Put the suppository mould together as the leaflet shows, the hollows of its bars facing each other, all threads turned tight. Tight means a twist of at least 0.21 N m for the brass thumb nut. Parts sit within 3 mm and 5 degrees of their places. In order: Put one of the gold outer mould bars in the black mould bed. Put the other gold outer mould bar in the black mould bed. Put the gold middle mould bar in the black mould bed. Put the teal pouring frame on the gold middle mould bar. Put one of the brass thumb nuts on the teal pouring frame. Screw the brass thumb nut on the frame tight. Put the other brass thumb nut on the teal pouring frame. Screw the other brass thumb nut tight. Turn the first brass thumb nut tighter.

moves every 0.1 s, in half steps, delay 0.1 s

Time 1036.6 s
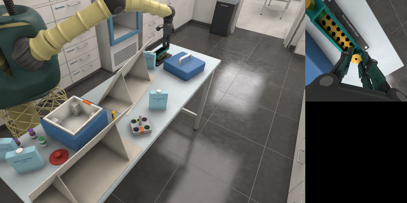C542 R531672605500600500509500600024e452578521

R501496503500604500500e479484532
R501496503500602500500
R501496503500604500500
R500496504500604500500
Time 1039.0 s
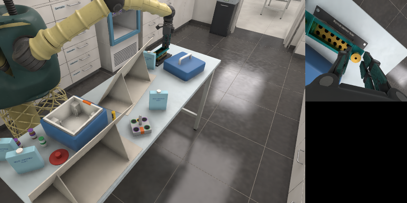C542 R531672605501600500517499599035e451577522

R500500500500398500500
R498498499500398500500
R500500500500398500500
R499500502500396500500e519526476
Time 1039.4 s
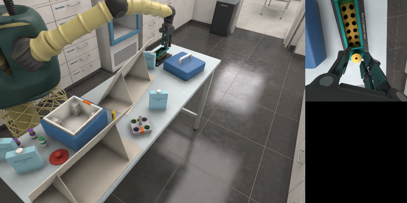C542 R531672605500600500443500582035e456582517

R500500500500398500500
R501500498501398498500
R498498499501396498500e515522479
R497500501500398500500
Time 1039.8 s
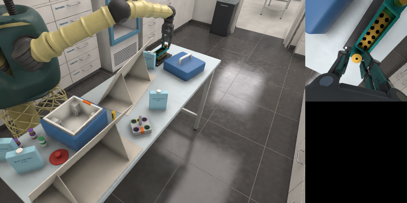C542 R532672605500600500402500518035e459587512

R500502500500398500500
R500500500500398500500e513524487
R497498501501398498500
R500500500501396498500
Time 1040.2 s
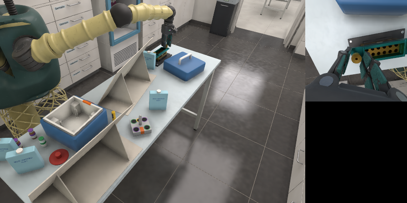C542 R531672605500600500417500444035e462592509

R500500500500396500500e511522490
R500500500498396499500
R500500500500398500500
R499498502500396500500e508522491
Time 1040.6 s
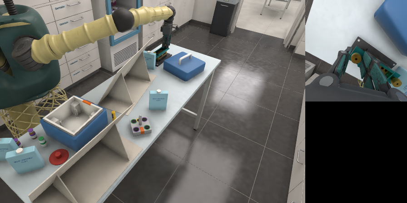C542 R531672605500600499481499402035e464596507

R499500502501404498500
R500502500500440500500
R498500499500480500500
R497498501
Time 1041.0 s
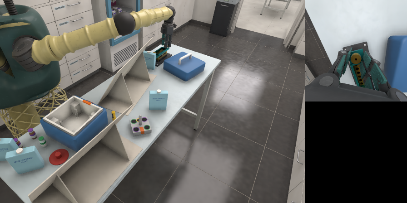C542 R532672605500600499544499410035e466599505

R500498500500500500500
hold
hold
R500498500500508500465
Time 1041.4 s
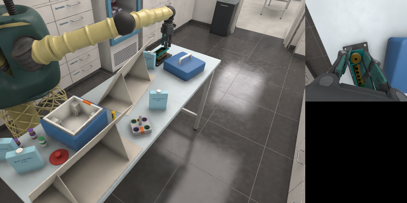C542 R531672605500600499545500411035e466599505

R500498500500522500500
R499500502500554500500
R500500500500586500500e495488504
R500500500500600500500
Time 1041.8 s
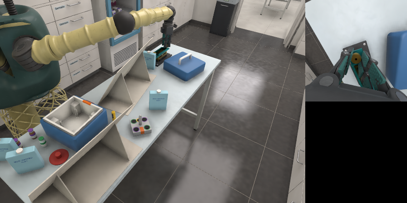C542 R531672605500600500526500403025e465598506

R499500502500604500500
R499500502500604500500e492482509
R499500502500602500500
R499500502500602500500
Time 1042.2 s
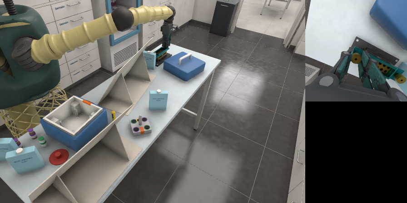C542 R531672605500600500451500413025e463594507

R499500502500602500500e491482511
R501500503499602502500
R501500503499602502500
R500500504500604500500e487478518
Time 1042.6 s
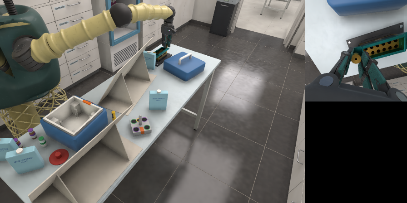C542 R531672605500600500404500472025e461590510

R501500503500604500500
R501500503500604500500
R502500504500602500500e486480520
R502500504500604500500
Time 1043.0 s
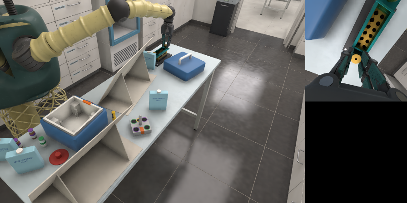C542 R531672605500600500412500547025e458585514

R502500504500604500500
R502500504500602500500e483480525
R502500504500604500500
R502500504500602500500
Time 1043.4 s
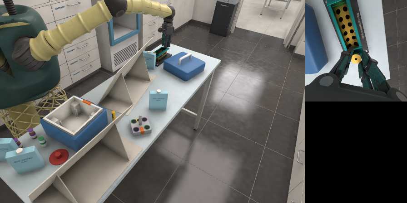C542 R531672605500600500471500596025e455580518

R502500504498602499500e481484528
R502500504498604499500
R502500504500604500500
R502500504500604500500
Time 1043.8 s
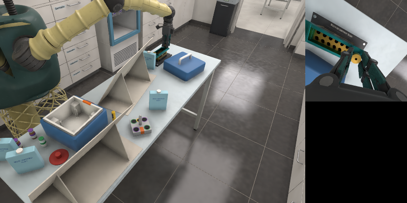C542 R531672605500600500546500589025e450576524

R501500503498602499500
R501500503498602499500e477488535
R501500503500604500500
R501500503500604500500
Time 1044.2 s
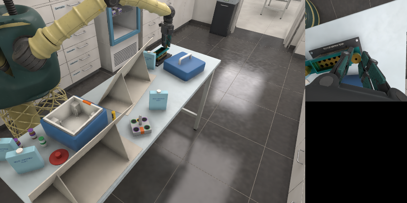C542 R531672605500600500595500531025e445573532

R501500503500596500500
R501498503500562500500
hold
hold
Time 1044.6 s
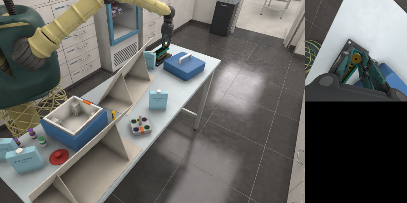C542 R531672605500600500595500468025e441571539

R501498503500502500500
hold
hold
R501498503501500498510
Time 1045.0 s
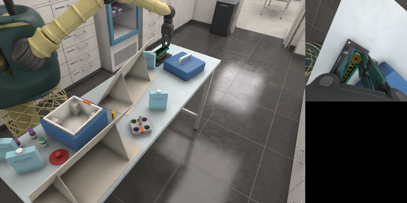C542 R531672605500600499594500466025e440571539

hold
hold
hold
hold
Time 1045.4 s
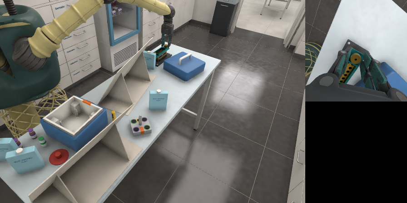C542 R532672605501600500594499466035e440571539

R497500501500492500500
R497500501500480500500
R500500500500452500500e516506477
R500500500500424500500
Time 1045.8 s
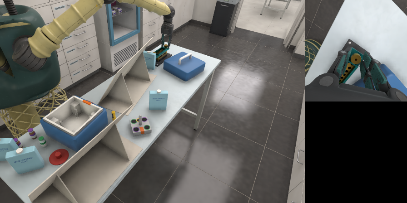C542 R531672605501600500597499477035e441571538

R501500498500410500500
R500500500500408500500e523510465
R499500502500408500500
R500500500500408500500
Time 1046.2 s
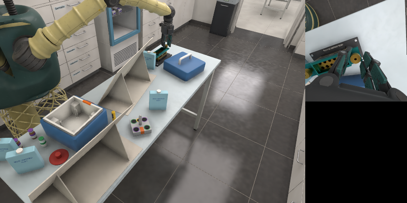C542 R531672605500600500591500542035e445573531

R498500499500408500500e521514468
R498498499501408498500
R500498500501410498500
R499500502500416500500e520518475
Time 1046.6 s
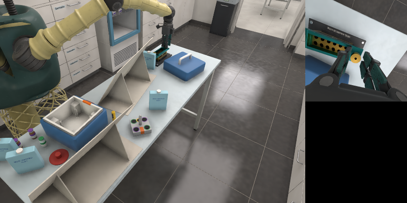C542 R531672605501600500542499591035e450576525

R499502502500446500500
hold
hold
hold
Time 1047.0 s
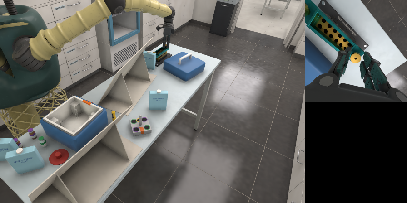C542 R531672605500600501511499599035e452578521

R500498500
hold
R500498500498500499465
hold
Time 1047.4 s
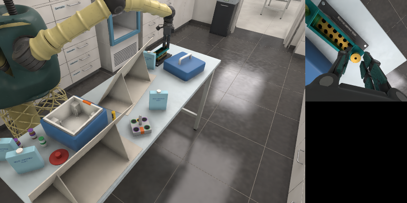C542 R531672605500600500511500599035e452578521

R499500502500500500500
R499500502
hold
hold
R499500502500504500500
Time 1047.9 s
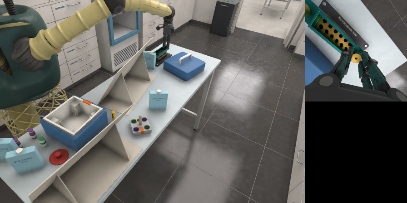C542 R531672605501600500511500599025e452578521

R499500502500512500500
R498500503502530501500
R498500503502554501500
R500500504500568500500
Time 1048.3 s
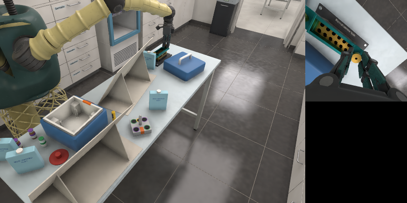C542 R531672605500600500526500597025e452577522

R501500503500572500500e486490520
R501500503500566500500
R501500503501554498500
R501500503501542498500
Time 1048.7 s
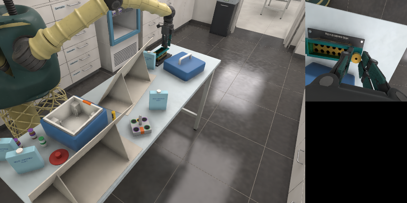C542 R531672605500600500567500574025e449575526

R500500504500538500500
R501500503500536500500
R501500503500532500500
R501500503500524500500e498500503
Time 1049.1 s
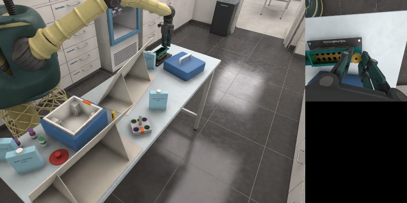C542 R531672605500600499583500556025e447574529

hold
hold
R501500503501506498511
hold
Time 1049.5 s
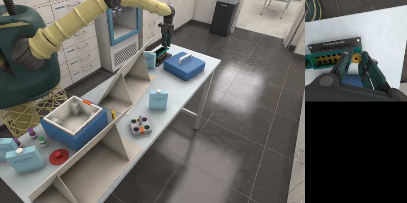C542 R531672605500600499586500551025e447574529

hold
hold
R499498502
R500490500
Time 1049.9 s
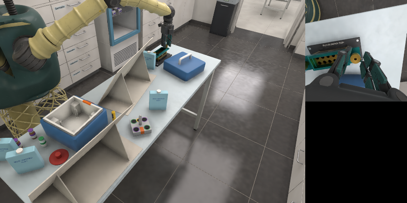C542 R531672605501600500587499549036e446574530

R498478499
R494460494500496500500
R489452487500490500500
R481458470500480500500
